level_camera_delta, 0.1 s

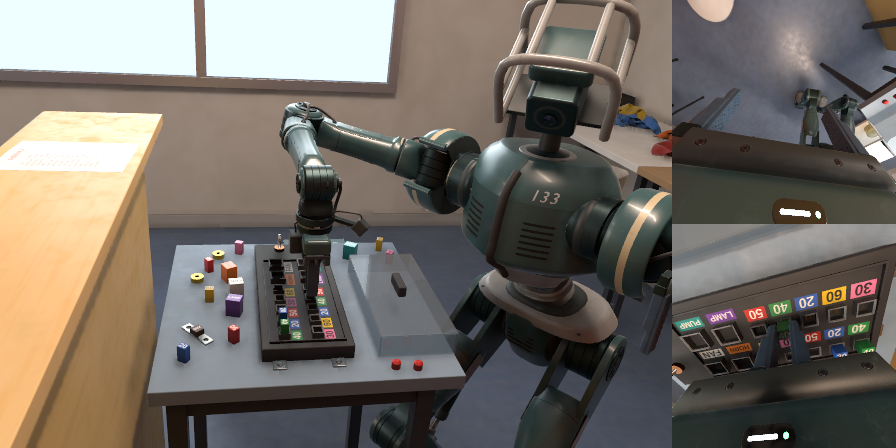R -11 558 946, 0 100 0, 15 0 -99, 16. L 412 358 484, 0 100 0, -66 0 75, 110. Base. Camera 620, 3 41 91, 100 -6 0

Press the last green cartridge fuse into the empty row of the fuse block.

R500515500500500500484 L499500500 B500500500
